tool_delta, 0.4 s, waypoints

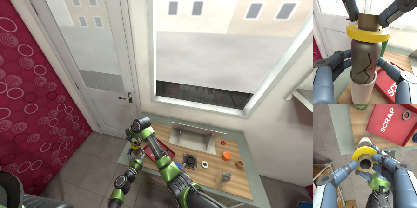R -147 712 405, 0 100 0, 97 0 -26, 29, tips 0 -23 145, 12 22 147, -12 23 146. L -145 794 398, -12 17 98, 99 0 12, 46, tips 0 31 145, 12 -31 147, -12 -32 146. Base. Camera 982, 0 66 75, 100 0 0

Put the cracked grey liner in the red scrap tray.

R500500504500500500545t500477500i500522500m500522500 L501500500500500500485t500475492i500520495m500521494 B500500500
